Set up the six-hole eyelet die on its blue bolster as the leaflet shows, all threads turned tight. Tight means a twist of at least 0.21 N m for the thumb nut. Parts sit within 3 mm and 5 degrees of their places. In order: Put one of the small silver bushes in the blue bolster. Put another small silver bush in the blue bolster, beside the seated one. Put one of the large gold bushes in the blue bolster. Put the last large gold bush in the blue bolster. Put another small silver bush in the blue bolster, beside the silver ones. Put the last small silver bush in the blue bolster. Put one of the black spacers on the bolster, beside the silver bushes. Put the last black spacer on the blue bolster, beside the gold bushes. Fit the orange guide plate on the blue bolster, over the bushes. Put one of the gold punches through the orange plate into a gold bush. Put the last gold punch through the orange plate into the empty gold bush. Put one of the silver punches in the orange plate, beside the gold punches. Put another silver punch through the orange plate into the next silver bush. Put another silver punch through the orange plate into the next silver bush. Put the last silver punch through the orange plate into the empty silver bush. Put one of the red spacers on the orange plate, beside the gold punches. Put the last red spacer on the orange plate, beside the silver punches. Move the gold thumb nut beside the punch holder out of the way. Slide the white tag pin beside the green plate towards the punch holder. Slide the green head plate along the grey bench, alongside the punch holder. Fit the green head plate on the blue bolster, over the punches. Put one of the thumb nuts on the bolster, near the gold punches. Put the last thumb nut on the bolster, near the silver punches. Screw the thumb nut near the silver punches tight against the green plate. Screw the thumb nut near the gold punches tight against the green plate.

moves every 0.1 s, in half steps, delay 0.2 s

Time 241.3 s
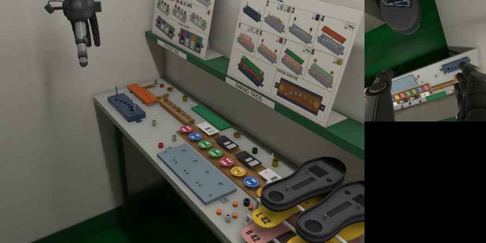C530 R423602539500600500486500599153t500408676i530590678m500590678r470590678e374473454

hold
Ri500503499r500503499
Ri500513494r500513494
Ri500520490r500520490
Ri500528483r500528483
Ri500522485r500522485
Ri500512491r500512491
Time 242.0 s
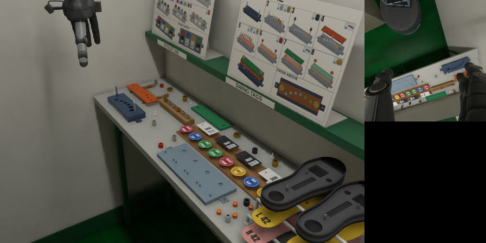C530 R423602539500600500486500599153t500408676i530605671m500590678r470605671e374473454

Ri500506494r500506494
hold
hold
R506500491t500504500m500497500
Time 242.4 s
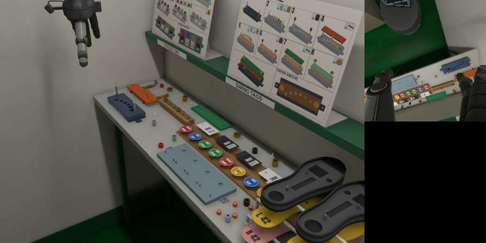C530 R423602539500600500486500599153t500407676i530622660m500590678r470622660e374473454

R515498477t500507500m500493500
R531498458t500510500m500490500
R546496438t500510500m500490500
R561498423t500510499m500490499
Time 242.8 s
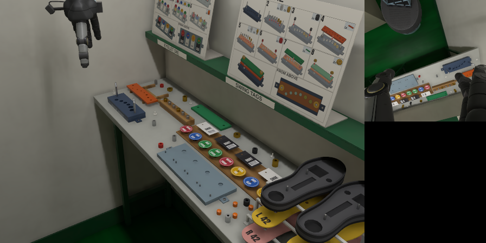C530 R425602536500600500486500599149t500413676i530619662m500585679r470619662e374473453

R576498412t500508499m500490499
R585500405t500507499m500489499
R589500404t500506500m500489500
R589500404t500507500m500489500
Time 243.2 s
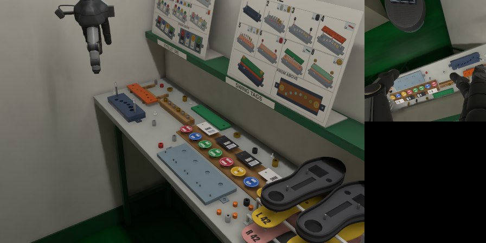C530 R438602520500600500486500599124t500424676i530619662m500571678r470619662e374471447

R589500406t500507500m500489500
R589500406t500508500m500489500
R587500408498500498500t500509500m500489500
R577500414t500509500m500488501
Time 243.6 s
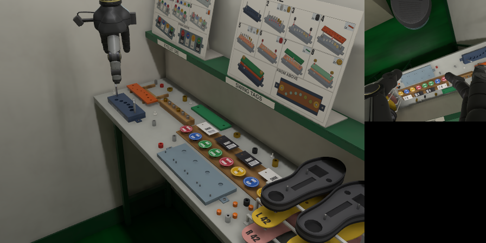C530 R454602503499600501486499599106t500430676i530619662m500560678r470619662e379472440

R567500426t500509500m500488500
R551502443t500509500m500488500
R535502460t500509500m500488500
R517502479t500509500m500488500
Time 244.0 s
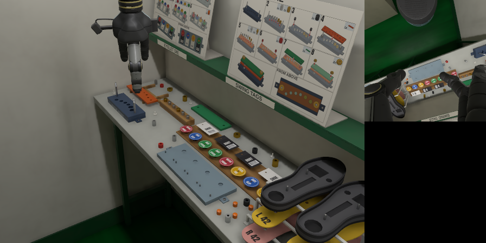C530 R471602484500600500485500599081t500440676i530619662m500544678r470619662e385474434

R506500491t500509500m500488500
Rt500511500m500488500
Rt500512500m500494500
Rt500512500m500495500
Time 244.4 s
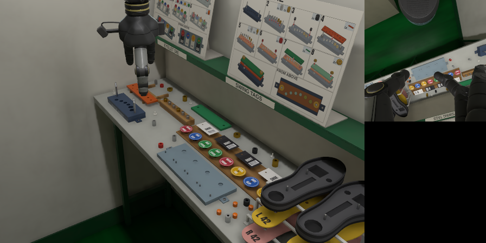C530 R475603480500600500485500599057t500450676i530619662m500530678r470619662e387475432

Rt500512500m500496500
Rt500512500m500497500 B500500503
Rt500512500 B500500513
Rt500502499m500496499 B500500527
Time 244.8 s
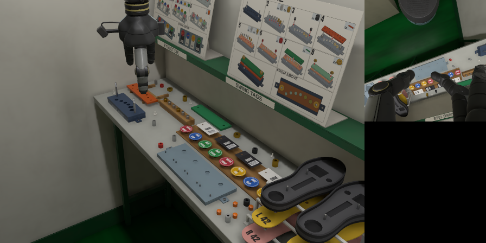C530 R475602480500600500486500599037t500464676i530619662m500523678r470619662e387475433

R497500504t500508497i500503497m500486495r500503497 B500500542
R497500505t500503500i500506495m500501500r500506495 B500500554
Rt500504500m500504501 B500500563
Rt500502501 B500500569
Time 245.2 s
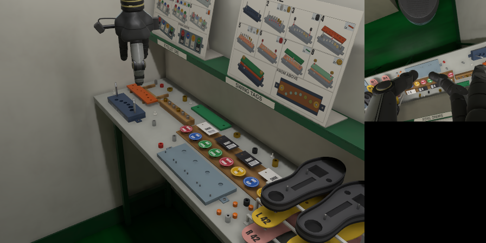C530 R469603494500600500477500597020t500472675i530618662m500515676r470618662e386475437

Rt500503499i500502498m500495499r500502498 B500500573
Rt500509497i500496503m500483494r500496503 B500500574
Rt500499500i500500499m500501500r500500499 B500500570
Rt500499501i500502498m500507502r500502498 B500500563
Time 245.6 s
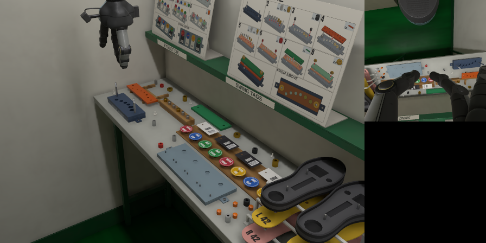C530 R452603523500600500459500591020t500475675i530624658m500518677r470624658e382475451

B500500554
B500500542
B500500528
R502500498 B501500513
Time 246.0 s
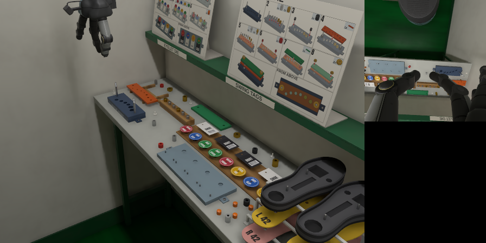C530 R433603546500600500444500583022t500476675i530625657m500521678r470625657e376475463

R505500497 B508500503
R505500497 B522500499
B538500499
B550500499
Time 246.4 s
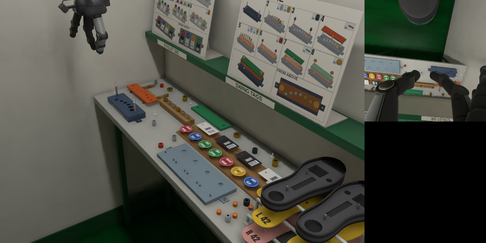C530 R430602550501600500441500581023t500475675i530625656m500522678r470625656e375475467

B556500499
B556500499
B549500500
B537500500
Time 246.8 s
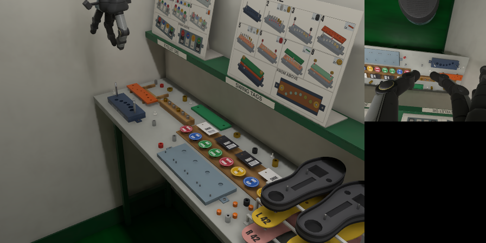C530 R448603562500600500441500581023t500475675i530625657m500522678r470625657e390475477

B520500500
hold
hold
hold
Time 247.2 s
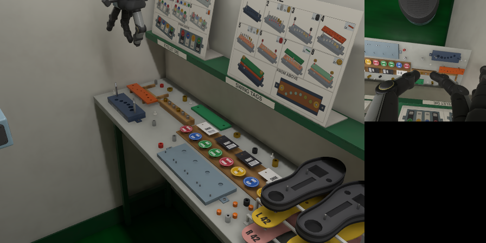C530 R458603570500600500441500581023t500475675i530625657m500522678r470625657e402475486

hold
hold
hold
R500500500
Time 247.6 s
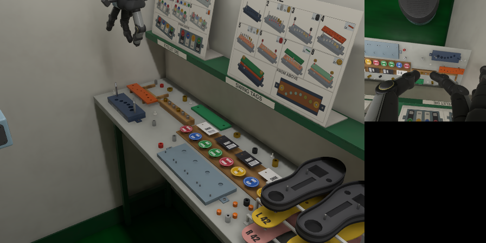C530 R458603570500600500441500581023t500475675i530625657m500522678r470625657e402475486

R500508500e500508500
R500520500e500520500
R500532500e500532500
R500540500e500540500
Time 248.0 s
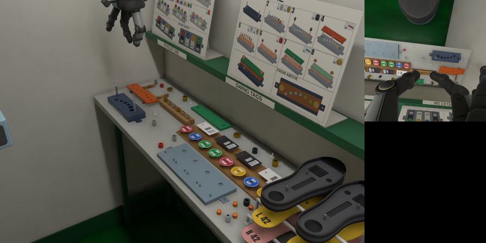C530 R458604570500600500441500581023t500475675i530625657m500522678r470625657e402476486

R500550500e502546502
R500556498e504548503
R500552500e504546503
R500546500e502544500
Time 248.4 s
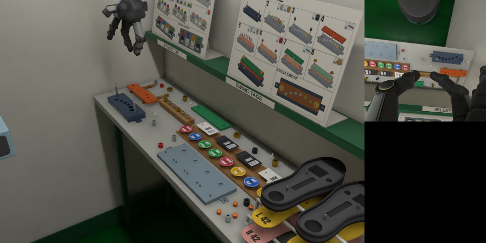C530 R458613570500600500441500581023t500475675i530625657m500522678r470625657e403484486

R498540500e498542498
R500542498e498544498
R500542498e498544500
R500544500e500544500
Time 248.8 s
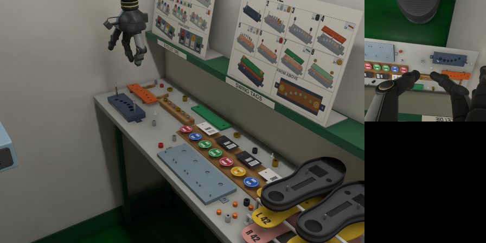C530 R458622570500600500441500581023t500475675i530625657m500522678r470625657e403493487

R500544500e500544500
R500546500e500544500
R500544500e500544500
R500542500e500544500
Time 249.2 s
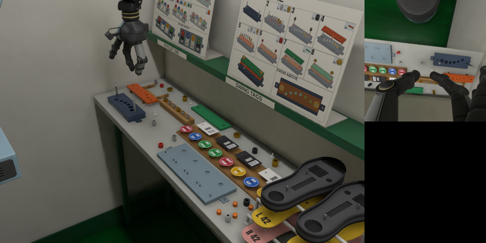C530 R458631569500600500441500581023t500475675i530625657m500522678r470625657e403502487

R500542500e500544500
R500542498e498544500
R500544500e498544500
R500542500e500544500
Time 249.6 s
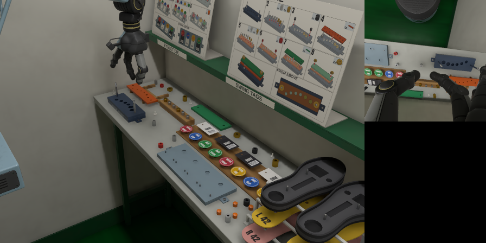C530 R458640570500600500441500581023t500475675i530625657m500522678r470625657e403511487

R500538500e498542498
R500526500e495536495
R500514500e496522497
hold
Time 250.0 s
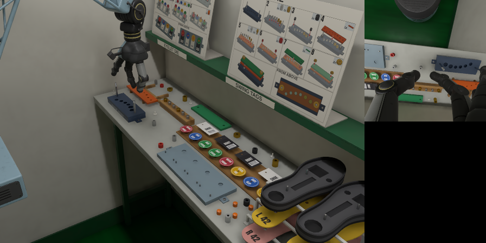C530 R458649569500600500441500581023t500475675i530625657m500522678r470625657e403520486

R500500500
hold
hold
hold
hold
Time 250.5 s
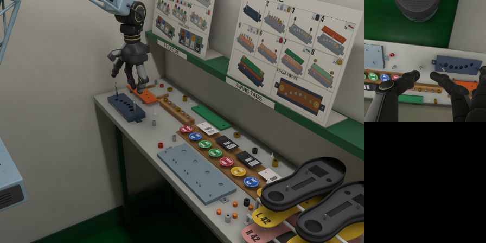C530 R458649570500600500441500581023t500475675i530625657m500522678r470625657e402522486

hold
Re496508497
Re495512495
R500498498e493516494
Re491516494
Re491522494
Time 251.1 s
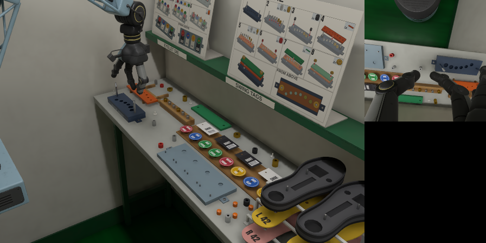C530 R458650570500600500441500581023t500475675i530625657m500522678r470625657e402524486

Re489526492
Re489528492
Re488530491
Re488532491
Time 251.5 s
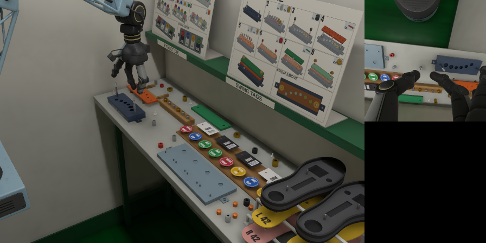C530 R458649569500600500441500581023t500475675i530625657m500522678r470625657e400528484

Re488536491
Re488538491
Re488538491
Re487538493
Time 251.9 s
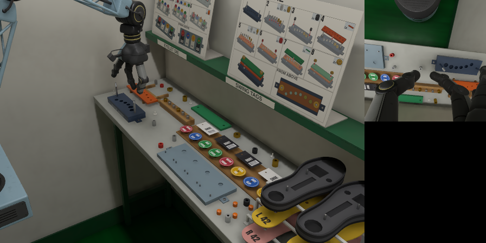C530 R458649569500600500441500581023t500475675i530625657m500522678r470625657e397534482

R500500500e489538494
Re489538494
Re491538494
Re491538494
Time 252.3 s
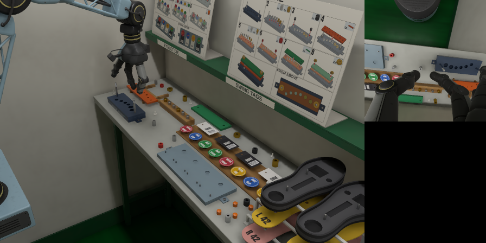C530 R458649569500600500441500581023t500475675i530625657m500522678r470625657e394542480

Re491538494
Re491540494
Re493542496
Re493542496
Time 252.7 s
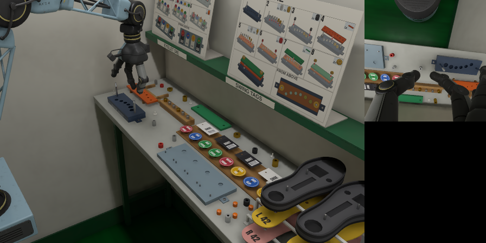C530 R458649569500600500441500581023t500475675i530625657m500522678r470625657e392549479

Re493542496
R500500500e495540497
Re496534497
Re496528499
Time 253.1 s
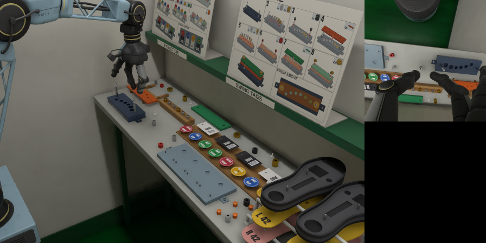C530 R458649569500600500441500581023t500475675i530625657m500522678r470625657e390558478

Re498522500
R500502500e498518500
Re500512500
hold
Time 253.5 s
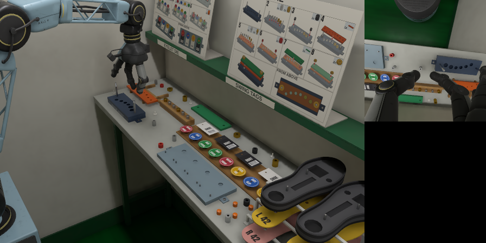C530 R458649570500600500441500581023t500475675i530625657m500522678r470625657e389564477

hold
hold
R508516502500504502500
R516534503500512502500
R527558506499524504500
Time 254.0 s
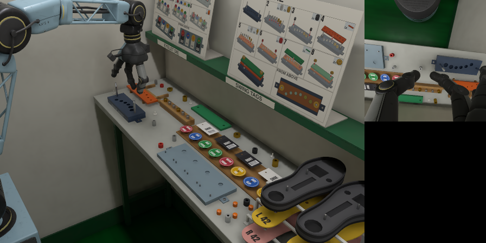C530 R458649570500600500441500581023t500475675i530625657m500522678r470625657e389565477

R531574508499538506500
R537590510498550510500
R537594510500556512500
R535588507502552511500
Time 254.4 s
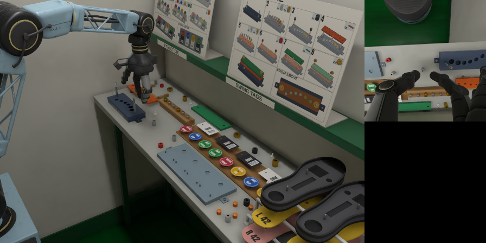C530 R463662571496600499459499591023t500475675i530625657m500522678r470625657e395568481

R532578505503542507500
R522560504501526504500
R514540503502514502500
R506518501
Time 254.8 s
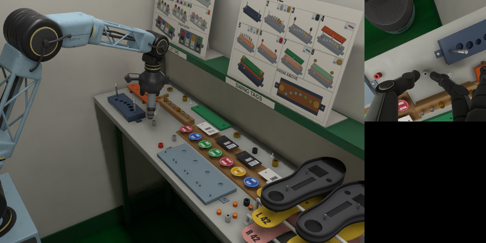C530 R470679572489599502492497600023t500475675i530625657m500522678r470625657e405574487

R502506498
hold
R500500500
hold
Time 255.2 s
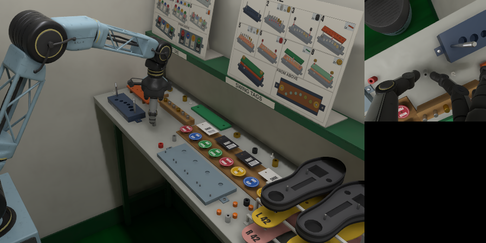C530 R471683573489599503495497600023t500475675i530625657m500522678r470625657e408576488

hold
R505502503
R511506506
R511510504
R506514501
R500514500
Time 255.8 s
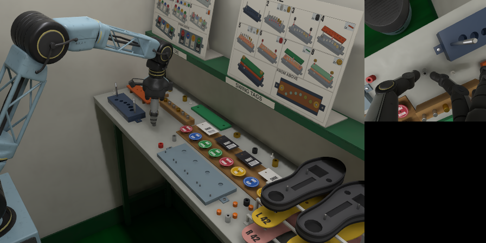C530 R473684574489599503495497600023t500475675i530625657m500522678r470625657e409576489

R500514500
R500508500
R500504500
R500502500
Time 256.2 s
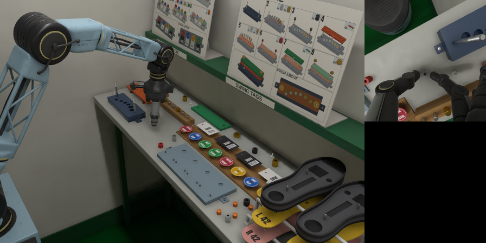C530 R473687574489599503495497600023t500475675i530625657m500522678r470625657e410577490

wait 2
Rt500503500m500497500
Rt500504500m500496500
Rm500496500
Rt500504500m500496500
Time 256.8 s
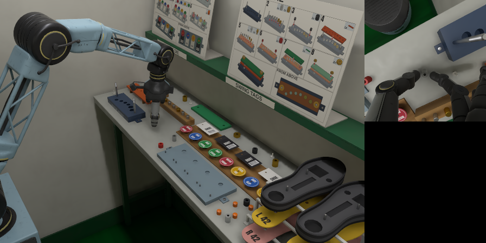C530 R473687574489599503495497600021t500476675i530625657m500520678r470625657e410577490

Rt500504500m500496500
Rt500504500m500496500
Rt500499500m500499500
Rt500502499i500498502m500495498r500498502
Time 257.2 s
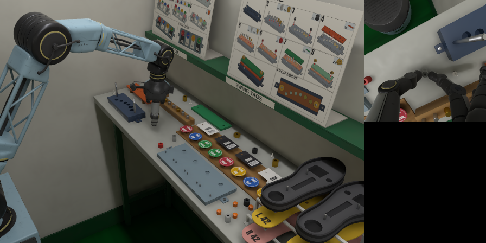C530 R473687574489599503495497600013t500480676i530625657m500516678r470625657e410577490

Rt500505498i500493506m500491496r500493506
Ri500493506m500492497r500493506
Rt500506498i500492506r500492506
Ri500492506r500492506
Ri500492506r500492506
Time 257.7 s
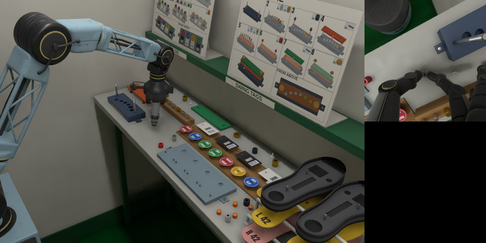C530 R473687574489599503495497600011t500481675i530620661m500515677r470620661e410577490

Ri500492505r500492505
Ri500492505r500492505
Ri500492505r500492505
Ri500492505r500492505
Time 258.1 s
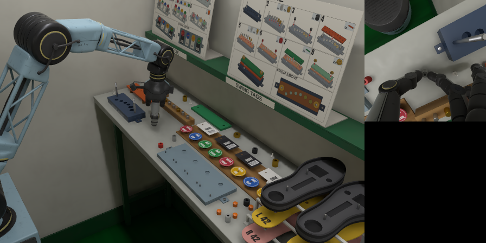C530 R473687574489599503495497600011t500481675i530611668m500515678r470611668e410577490

Ri500492505r500492505
R500496500
R500494500
R500490500
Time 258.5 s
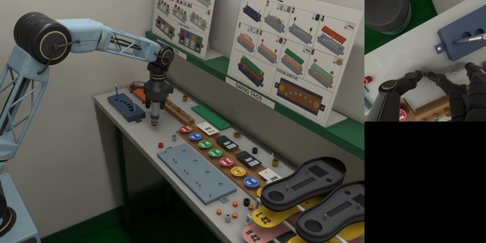C530 R473687574489599503495497600011t500481675i530601674m500515678r470601674e410577490

R499486504
R496480507
R492470521
R484458539500500498500
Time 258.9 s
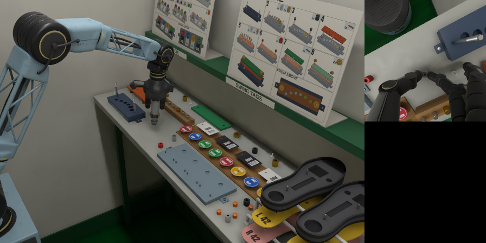C530 R473685574489599503495497600011t500481675i530598675m500515678r470598675e410577490

R475442562
R465426579499500496500
R453422588
R432428590501500496500
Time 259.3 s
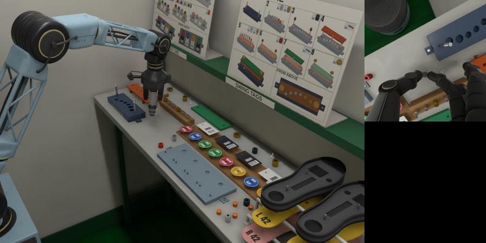C530 R470677581490599503495496600011t500481675i530598675m500515678r470598675e408577492

R416458581
R402498567
R410540551499500504500
R432568531499500506500
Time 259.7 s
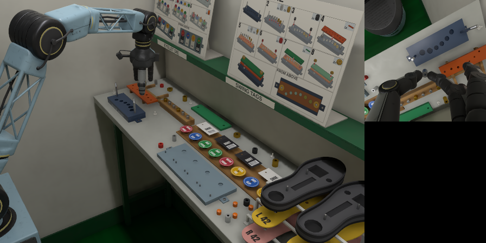C530 R457663599492600503495497600011t500481675i530598675m500515678r470598675e403577499

R460572514501500506500
R481558504
R494532501
hold
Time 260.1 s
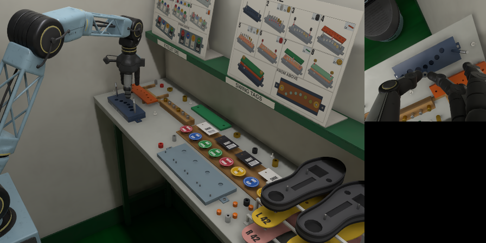C530 R443674606490599502495498600011t500481675i530598675m500515678r470598675e401579504

hold
R500500498
hold
R500500500
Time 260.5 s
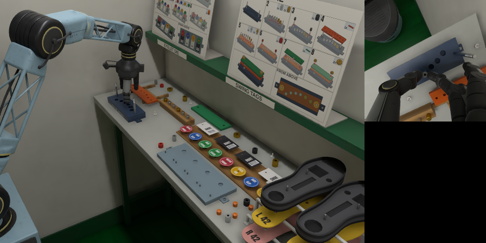C530 R442679607489599503495497600011t500481675i530598675m500515678r470598675e402579504

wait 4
R500500500
R500502500
R502504500
R502506500
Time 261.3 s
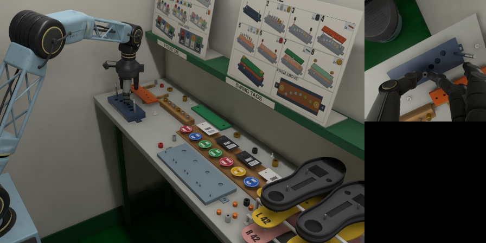C530 R442679607489599503495497600011t500481675i530598675m500515678r470598675e402579504

R504508501
hold
R502506498
R500504498
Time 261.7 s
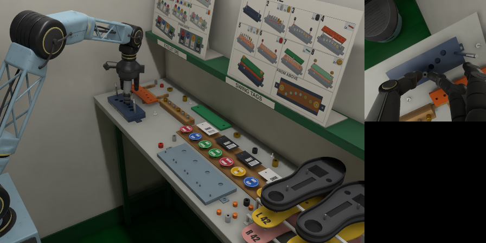C530 R443680607489599503495497600011t500481675i530598675m500515678r470598675e402579505

R500504500
hold
R500502500
hold
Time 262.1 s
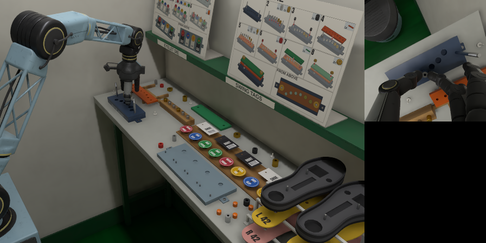C530 R443681607489599503495497600011t500481675i530598675m500515677r470598675e402580505

R500502500
hold
hold
R500498500
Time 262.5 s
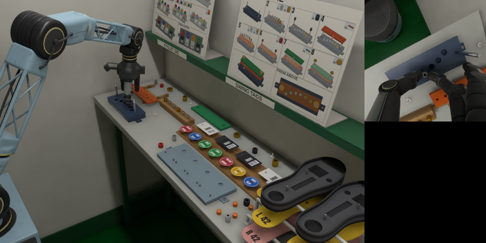C530 R443681607489599503495497600011t500481675i530598675m500515677r470598675e402580505

R498492500
R498490500
R500492502
R503496513
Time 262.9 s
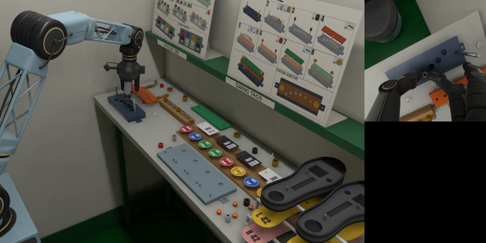C530 R443680607489599503495497600011t500481675i530598675m500515677r470598675e402580505

R505498526
R505498534
R506500532
R504502519
